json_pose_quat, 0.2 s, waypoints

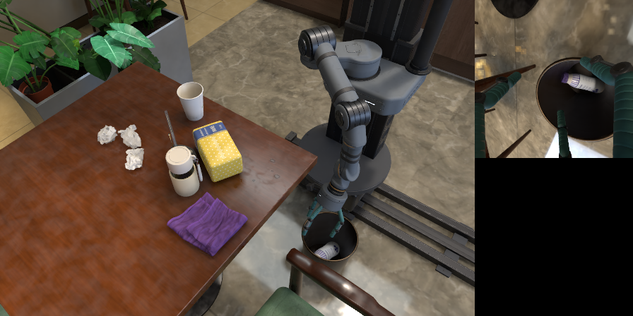R 454 120 299, 44 -7 -89, -60 -77 -23, 127. Camera 1153 416 1626, -46 -45 -77, -64 77 -6
{"arm": {"position": [0.454, 0.120, 0.299], "rotation": [0.044, -0.912, 0.340, -0.226], "gripper": 0.127}}

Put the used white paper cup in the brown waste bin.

{"arm": {"position": [0.459, 0.076, 0.331], "rotation": [0.033, -0.902, 0.367, -0.224], "gripper": 0.128}}
